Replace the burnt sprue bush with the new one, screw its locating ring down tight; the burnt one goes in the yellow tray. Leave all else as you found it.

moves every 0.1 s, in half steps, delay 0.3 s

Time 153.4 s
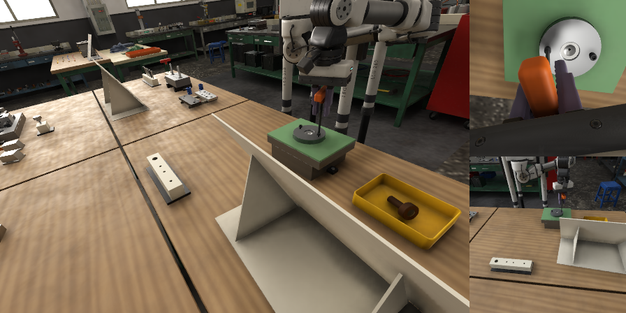C534 R548567389500600500418500558017e624526433

R500490500501450502500
R500492500498406501500e499468511
R500498500498384501500e499454517
R500500500500380500500
R502500501500380500500e496458516
R502500501500382500500
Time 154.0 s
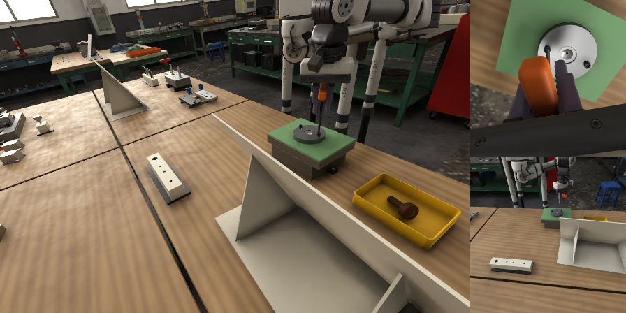C534 R548566389500600500403499526017e624523434

R501498502500382500500e498484507
R498500501500380500500
R499500498500380500500e499500498
R500500500500382500500
R500500500500382500500e502504499
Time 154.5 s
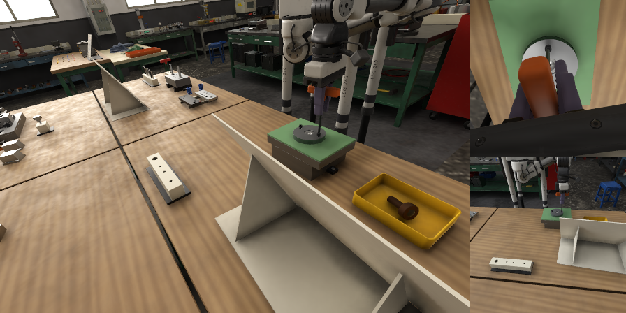C534 R548566389500600500434500425017e624514438

R500500500500380500500
R498500501500380500500e501506498
R500500500500380500500
R500500500500380500500e502504499
R500498500500380500500
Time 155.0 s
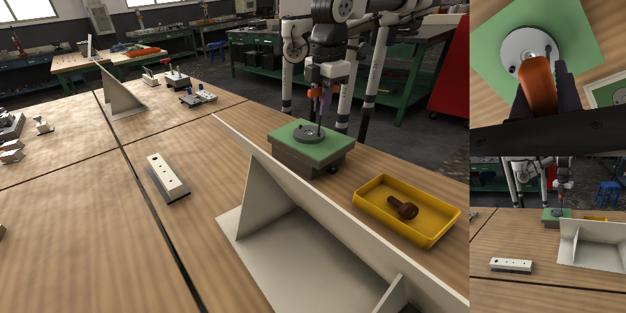C534 R548566389500600500528500404017e624513438

R498500501500382500500e499504498
R500500500500380500500
R499500498500380500500e501506498
R501498498500380500500
R500500500500382500500e501506498
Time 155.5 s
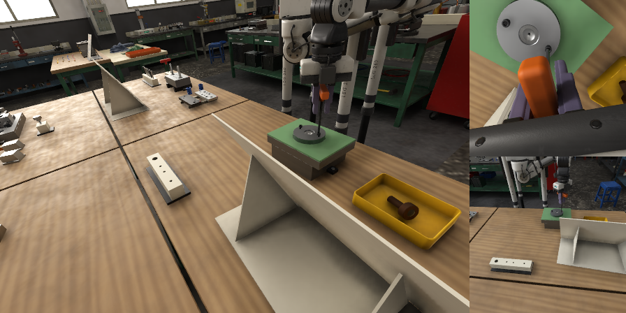C534 R548566389500600500600500494017e623513438

R500500500498380501500
R500500500498380501500e502506499
R502500499500388500500
R500506500501430502500
R500508500500474500500
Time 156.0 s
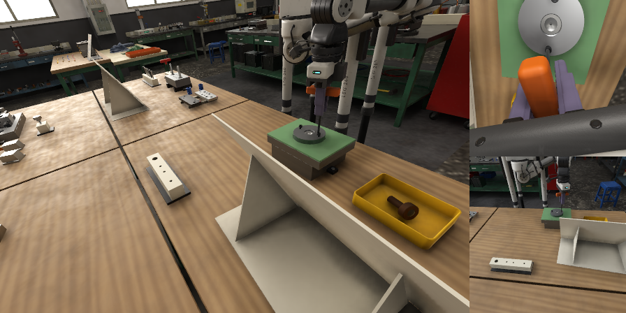C534 R548566388500600500549500587017e623512438

R500508500
R498506501500508500500
R498504501500550500500
R498504501501596502500
R498504501501616502500e505534490
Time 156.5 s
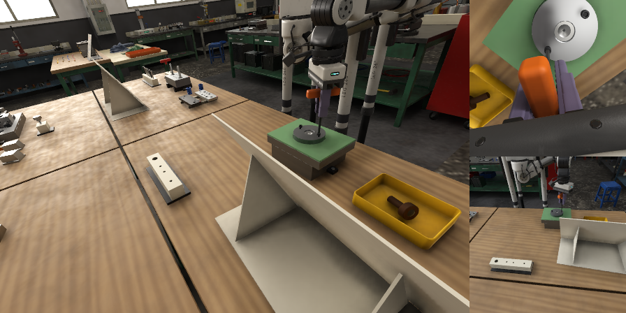C534 R548567389500600500498500600017e623512438

R498504501501620502500e502522493
R498504501500622500500
R498502501500622500500e502540487
R498502501502622501500
R498502501502622501500e501530491
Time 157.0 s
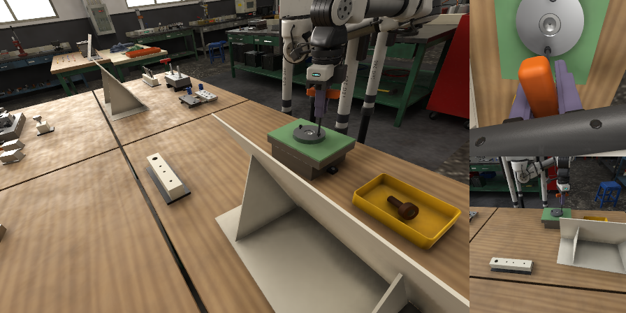C534 R548567389500600500569500572017e624518436

R498502501501622502500e500502500
R498502501501620502500e502504501
R498502501500620500500e501494502
R498502501500620500500e500500500
R499502502500620500500e502504501
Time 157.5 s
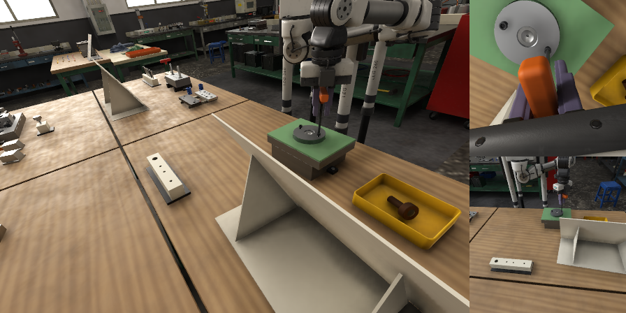C534 R548567389500600500595500469017e625525434

R498502501501620502500e501500502
R498502501502620501500
R500504500500620500500e500502500
R500502500500620500500e501498502
R500504500501620502500e502506501
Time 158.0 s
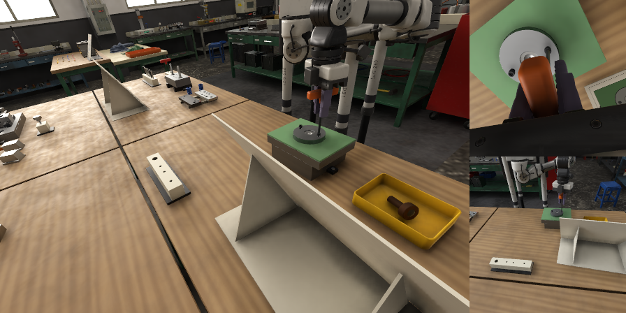C534 R548568389500600499525499403017e625525434

R500502500500620500500e501498502
R498502501500618500500e499506498
R498502501500618500500e500500500
R499502498502620499500e500498500
R499502498500620500500e501512498
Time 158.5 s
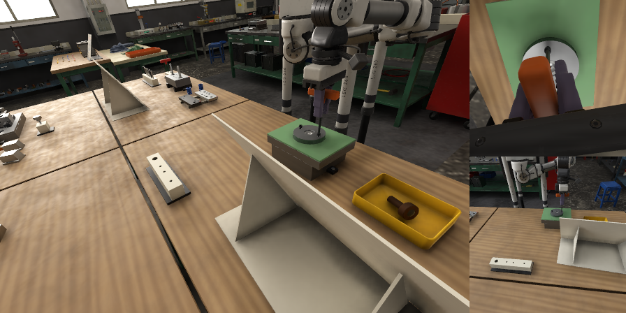C534 R548568389500600500417500444017e625525434

R498502499500612500500
R498502499501570502500
R499502498501526502500
hold
hold
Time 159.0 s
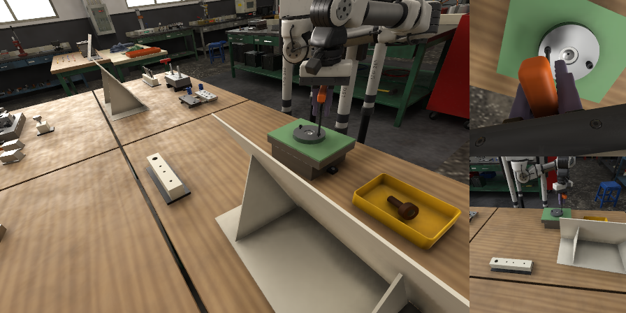C534 R548568389500600500412500548017e624528433

R498496501
R500490500498492501500
R500490500499452502500e501450518
R500494500499406502500e502424529
R502498499500384500500
